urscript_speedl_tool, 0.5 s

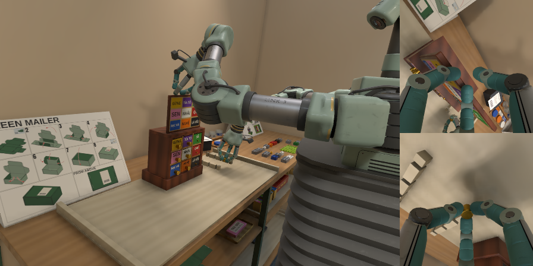R 157 387 1113, -20 96 17, -35 9 -93, 11, tips 0 -13 146, 13 7 146, -12 7 146. L -73 71 913, -53 76 38, -61 -65 45, 21, tips 0 19 147, 16 -8 146, -16 -8 146. Base. Camera 456, 2 24 97, 100 -9 0

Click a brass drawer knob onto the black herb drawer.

speedl(in_tool([-0.066, 0.163, -0.008, 0.75, -0.83, -1.21]), a=5) # right
rq_move(255) # right
set_thumb([0.000, 0.004, -0.002]) # right
set_index([-0.004, -0.002, -0.002]) # right
set_middle([0.003, 0.000, 0.000]) # right
speedl(in_tool([0.000, 0.000, 0.000, 0.00, 0.00, 0.00]), a=5) # left
rq_move(202) # left
set_thumb([0.000, 0.000, 0.000]) # left
set_index([0.002, -0.002, 0.000]) # left
set_middle([0.000, -0.003, 0.000]) # left
set_base([0.000, 0.000, 0.000])
